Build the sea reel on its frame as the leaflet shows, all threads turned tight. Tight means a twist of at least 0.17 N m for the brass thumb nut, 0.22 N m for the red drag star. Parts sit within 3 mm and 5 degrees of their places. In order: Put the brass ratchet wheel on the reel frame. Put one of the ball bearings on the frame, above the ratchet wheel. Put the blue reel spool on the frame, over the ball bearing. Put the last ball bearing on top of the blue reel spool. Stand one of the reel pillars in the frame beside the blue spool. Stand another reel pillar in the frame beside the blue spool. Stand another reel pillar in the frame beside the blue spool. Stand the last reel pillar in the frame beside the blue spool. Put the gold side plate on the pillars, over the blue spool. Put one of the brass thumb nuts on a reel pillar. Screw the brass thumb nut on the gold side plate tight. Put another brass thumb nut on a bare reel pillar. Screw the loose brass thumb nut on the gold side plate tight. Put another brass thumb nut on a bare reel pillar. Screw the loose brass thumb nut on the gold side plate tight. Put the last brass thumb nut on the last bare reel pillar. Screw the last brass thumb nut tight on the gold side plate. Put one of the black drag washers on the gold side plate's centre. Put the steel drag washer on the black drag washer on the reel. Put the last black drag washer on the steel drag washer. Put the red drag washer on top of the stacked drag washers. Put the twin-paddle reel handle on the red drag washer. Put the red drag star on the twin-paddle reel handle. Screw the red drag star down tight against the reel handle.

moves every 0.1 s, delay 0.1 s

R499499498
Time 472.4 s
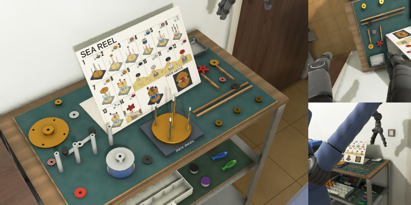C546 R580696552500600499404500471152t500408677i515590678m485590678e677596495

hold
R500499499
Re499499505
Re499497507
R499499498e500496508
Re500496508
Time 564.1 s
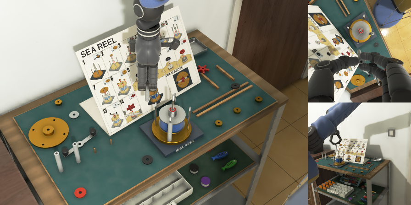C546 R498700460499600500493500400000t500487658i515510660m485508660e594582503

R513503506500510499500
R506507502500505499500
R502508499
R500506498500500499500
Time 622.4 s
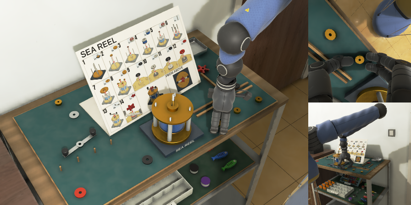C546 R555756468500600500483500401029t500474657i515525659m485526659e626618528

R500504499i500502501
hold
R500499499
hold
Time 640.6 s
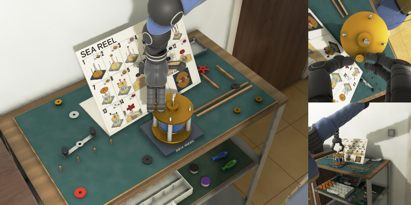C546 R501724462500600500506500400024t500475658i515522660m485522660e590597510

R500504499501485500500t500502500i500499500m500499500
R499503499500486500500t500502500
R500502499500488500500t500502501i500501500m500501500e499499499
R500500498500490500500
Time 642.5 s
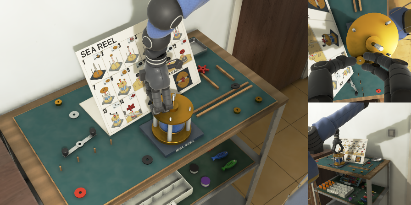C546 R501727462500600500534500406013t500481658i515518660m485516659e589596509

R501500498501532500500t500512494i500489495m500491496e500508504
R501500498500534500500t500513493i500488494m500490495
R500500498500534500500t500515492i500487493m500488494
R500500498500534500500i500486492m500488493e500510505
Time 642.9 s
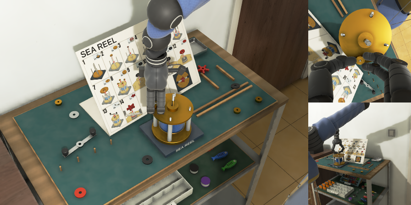C546 R501727462501600500487500401013t500481658i515517660m485516660e589600511

R500500498500534501500
R500500498501531500500
R500500498501520500500
hold
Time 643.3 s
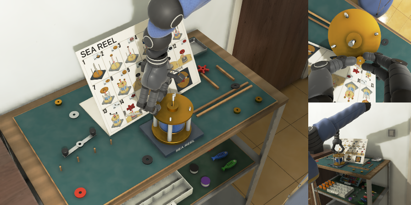C546 R502727462500600500445500417013t500481658i515517660m485516660e589603512

hold
R500500498500500500500
R500500498500502500500
R500500498500513500500e499503501
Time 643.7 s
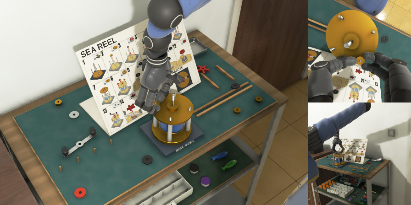C546 R502727462500600500442500418013t500481658i515517660m485516660e590603513

R500500498500525500500
R500500498500531500500
R500500498501530500500
R499500499501519500500e499504501
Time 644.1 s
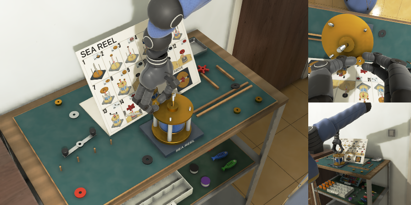C546 R502727462500600500417500443012t500481658i515515660m485517660e590606514

hold
hold
hold
R499499499t500507497i500494497m500493497
R499498499500498500500t500499500i500499500m500499500
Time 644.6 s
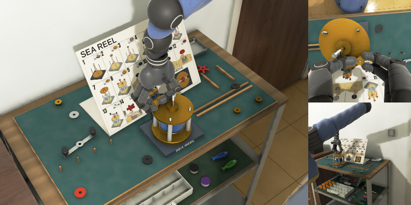C546 R502727462500600500412500453012t500481658i515515660m485517660e590605514

R499498500500482500500t500498500i500502500m500501500
R499499500500464500500t500497500i500503500m500503500e500494497
R499499499500455499500t500497500i500504500m500505500
R499499499500454500500m500504500
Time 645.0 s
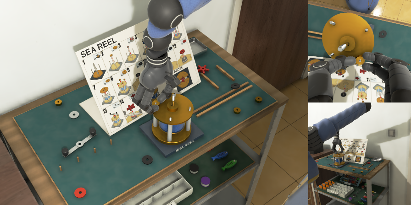C546 R502727462500600500440500420018t500478658i515518660m485519660e589602512

R499498498500454500500t500498500i500502499e499490495
R500499498500457500500t500499500i500502500
R500498498501473500500t500500501i500502500
hold
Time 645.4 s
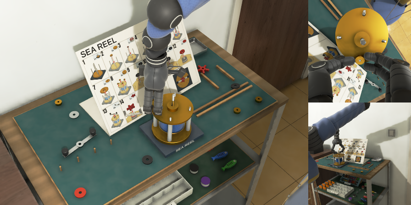C546 R501727462500600500493500400022t500476658i515520660m485521660e589599510

R500499499500499500500
hold
hold
Rt500505500i500496500m500496500
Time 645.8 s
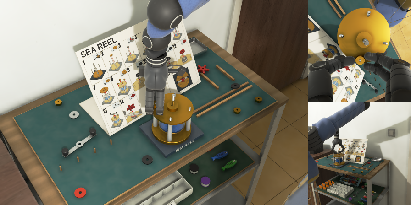C546 R501727462500600500494500400022t500477659i515521660m485521660e589599510

R500499498t500506500i500495500m500495500
Ri500495500m500495500
Rt500499499i500495500m500495500
Ri500500499m500495500
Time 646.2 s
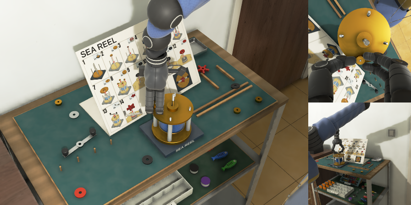C546 R501727462500600500494500400015t500480660i515517661m485516660e589599510

R500500498t500503498i500498499m500498499
Rt500510495i500494497m500495497
Rt500514493i500491495m500493495
Rt500512494
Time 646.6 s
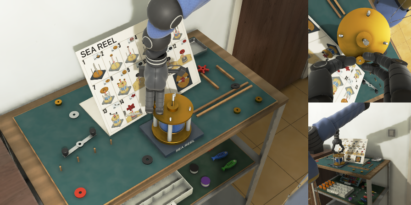C546 R501727462500600500494500400013t500480658i515517660m485515660e589599511

Rt500512494i500489495m500491495
Rt500514493i500488494m500490494
R500499498501501500500t500515491i500486493m500488493
R500499498501507500500
R500499498500514500500t500515492
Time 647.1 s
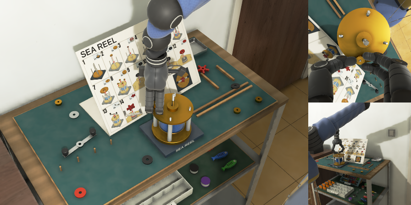C546 R501727462500600500490500401012t500481658i515516660m485515660e589599511

R500499498500518500500t500513493i500488494m500489494e501505503
R500499498500519500500t500515492i500487493m500488493
R499499499501518500500i500488493
R499499499501519500500m500487492
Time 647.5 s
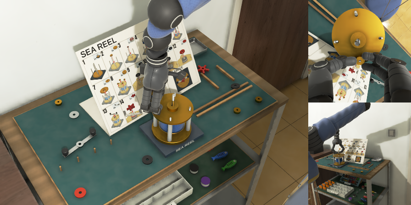C546 R502727462500600500464500407011t500481658i515515660m485516660e589601512

R499499499501519500500m500486492
R499499499500518500500e500504502
R499499499500511500500
R499499499500505500500
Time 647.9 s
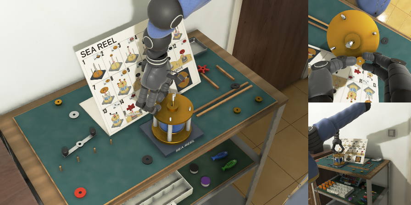C546 R502727462500600500445500416011t500481658i515515660m485517660e589602512

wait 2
Rt500507496i500494496m500492496
Rt500499500i500499500m500499500
R498498499t500498500i500502500m500501500
R498497499t500497500i500503500m500503500
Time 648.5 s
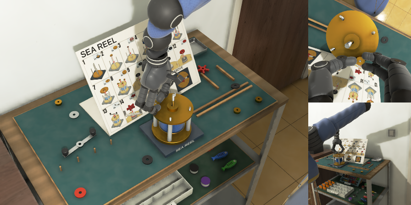C546 R502727462500600500444500417013t500480658i515515660m485517660e589602512

R499491499t500497500i500504500m500505500
R500483498t500492501i500510500m500508500
R502471497501499500500t500494501i500510500m500508500
R505462497501497500500t500496500i500507500e513479495
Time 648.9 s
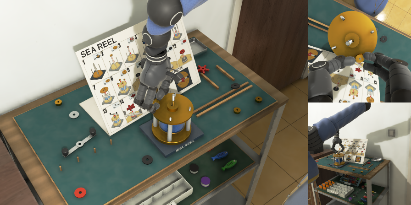C546 R501722462500600500443500418025t500475658i515522660m485523660e591598511

R511461496500492500500e519477496
R518467495500486500500m500501500e522480498
R527480493500479500500e524486502
R534493492500474499500e525493505
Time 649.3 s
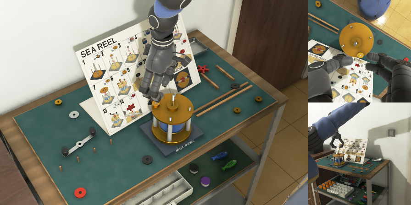C546 R506708461499600500453500412032t500472658i515527660m485527660e598591510

R537504494500471499500e526499508
R537511496500470499500e526504511
R537515501500469499500e526507512
R536517506500469499500e528509513
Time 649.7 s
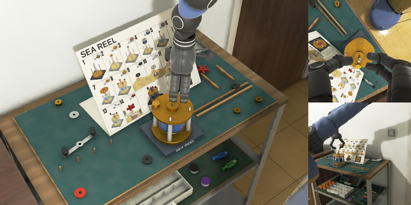C546 R523710459499600500499500400032t500472658i515527660m485527660e612589514

R535519509500469499500e529511513
R534520511500469500500e531513513
R533521513500469500500
R532521516500470499500
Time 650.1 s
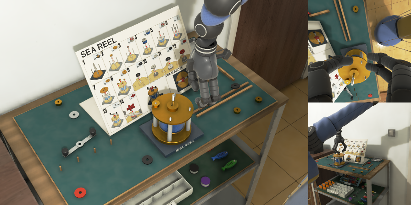C546 R536718463500600500539500408032t500472658i515527660m485527660e621592518

R532522517501470499500
R532523517501469499500e533518512
R532523517501469500500e535518510
R532522518501469500500e536519509
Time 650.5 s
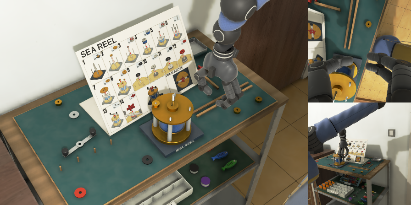C546 R552729471500600500580500439032t500472658i515527660m485527660e639602524

R533523517501469499500e537521510
R531524517500470499500e536523508
R528524516500472499500e534523507
R525523513501476500500e529521505
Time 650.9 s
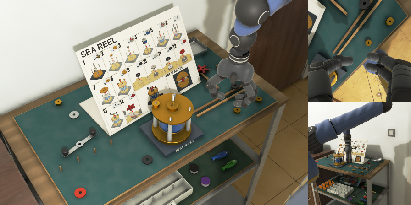C546 R566740479500600499598500480032t500472658i515527660m485527660e653611527

R519520509501482500500
R511517505501489500500
R505513502501495500500
R501509499e503517504
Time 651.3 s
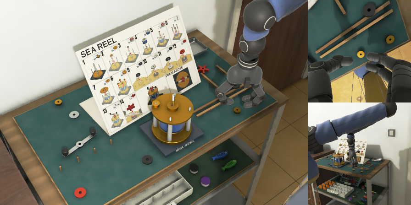C546 R573749483500600500600500504032t500472658i515527660m485527660e659617528

R500505498e504519504
R500503499e507517504
R500500499500500500500
hold
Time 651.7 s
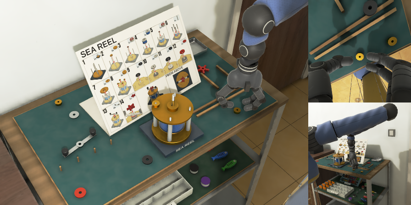C546 R573751483500600500600500504032t500472658i515527660m485527660e660622530

hold
hold
hold
R500499499
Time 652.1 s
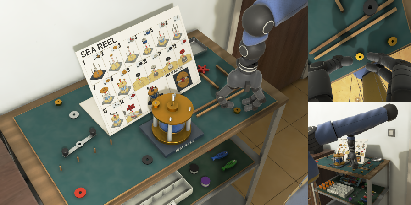C546 R573751483500600500600500504032t500472658i515527660m485527660e659622530

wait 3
R500500499
R500502499
R500504498
R500505498
R500505498
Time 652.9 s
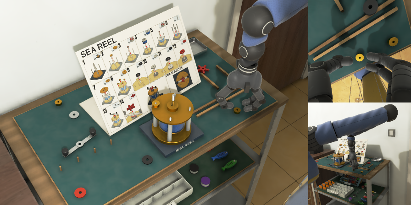C546 R573753483500600500600500504032t500472658i515527660m485527660e659623530

R500505499
R500504499
R500504499
R500504498
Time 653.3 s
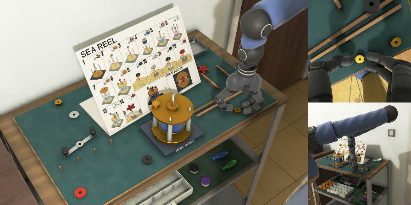C546 R573755483500600500600500504032t500472658i515527660m485527660e658625530

R500505498
R500505499
R500504499
R500499499
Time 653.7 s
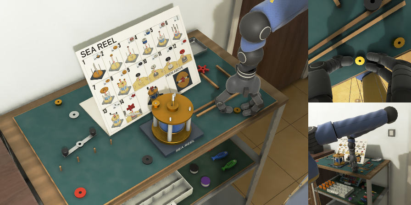C546 R573758483500600500600500504032t500472658i515526660m485527660e657626531

hold
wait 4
Rt500501500i500499500m500499500
R500499498t500505500i500495500m500495500
hold
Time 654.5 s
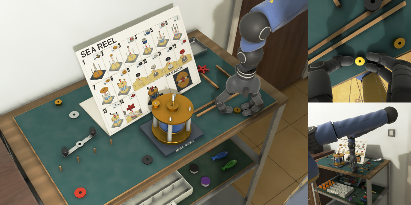C546 R573758483500600500600500504029t500474658i515525660m485526660e658626531

Ri500495500m500495500
Rt500502500i500495500m500495500
Rt500502500i500495500m500495500
Rt500503500i500495500m500495500
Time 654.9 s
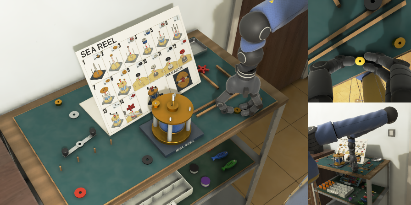C546 R573758483500600500600500504020t500477658i515520660m485520660e658626531

Rt500503500i500495500m500495500
Rt500504500i500495500m500495500
Rt500499500i500501500m500495500
Rt500501499i500499499m500500499
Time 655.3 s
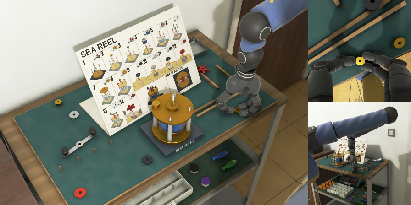C546 R573758483500600500600500504014t500479659i515516661m485515660e658626531

Rt500503498i500498498m500499498
Rt500504498i500496498
R500494498t500503499i500497499
R500486498t500503499i500497499m500497499
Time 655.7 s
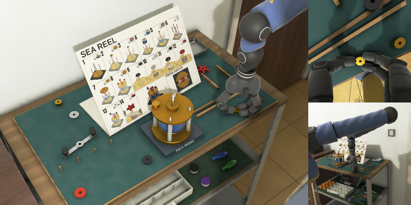C546 R573757483500600500600500504013t500480658i515516660m485516659e658626531

R498476494
R493467487500499500500i500497499
R489461479500498500500i500496499e489474494
R486458473500497500500t500504498e483469492
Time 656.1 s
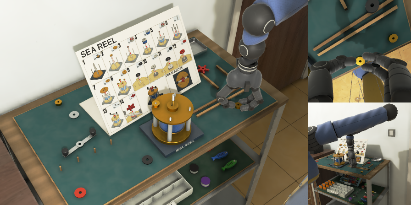C546 R571745478500600500600500505013t500480658i515516660m485515659e656618529

R482458470500497499500m500497499
R480460469500497499500t500505498i500496498
R474463470499497500500m500496499
R468468471499496500500i500495498e466474489
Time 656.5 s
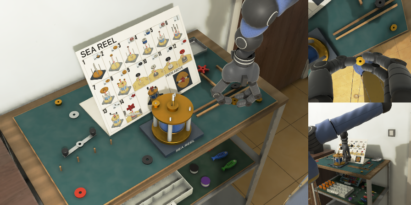C546 R562728466500600501600500510012t500481658i515515660m485515660e643604525

R462474473499495500500e458477487
R457479475500495500500e455481487
R454484478500495500500e455487488
R452488480499495500500e455491487
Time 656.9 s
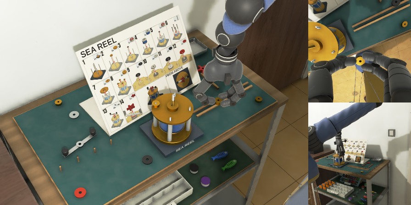C546 R544719456500600501598499517012t500481658i515515660m485515660e622594519

R451491481499495500500e455495487
R451493482500495501500e456497486
R453496483500495501500e460499487
R458499485500496501500e464502488
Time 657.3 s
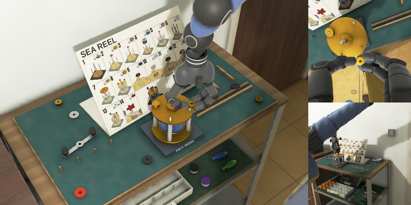C546 R523716449501600500597499525012t500481658i515515660m485515660e601591512

R468503488500497501500e472505492
R479507492500498501500e481508496
R489509495e489509500
R496509497e495508502
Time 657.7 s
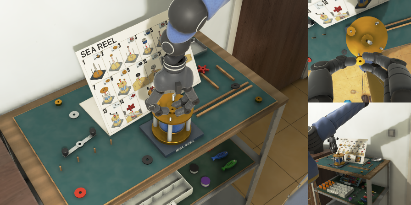C546 R513719446501600500596499528012t500481658i515515660m485515660e591593509

R499506499
R500504499
R500502498
hold
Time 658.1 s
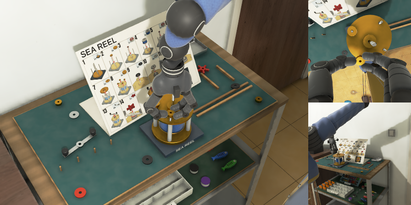C546 R512722446500600500596500528012t500481658i515515660m485515660e590595509

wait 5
R500499499
R501500499
R501501499
R501503499
